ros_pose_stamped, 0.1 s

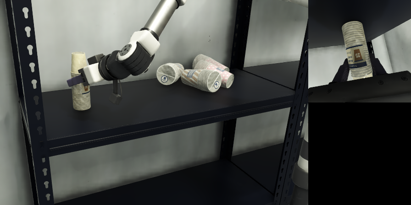R 619 538 698, 79 45 -42, -49 87 0, 50. Camera -269 739 985, 83 -42 -37, -44 -90 2
pose: {position: {x: 0.6187, y: 0.5384, z: 0.6979}, orientation: {x: -0.215, y: 0.815, z: 0.136, w: 0.520}}
gripper: {position: 0.0499}

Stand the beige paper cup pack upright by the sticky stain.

pose: {position: {x: 0.6199, y: 0.5373, z: 0.6940}, orientation: {x: -0.218, y: 0.817, z: 0.139, w: 0.515}}
gripper: {position: 0.0839}
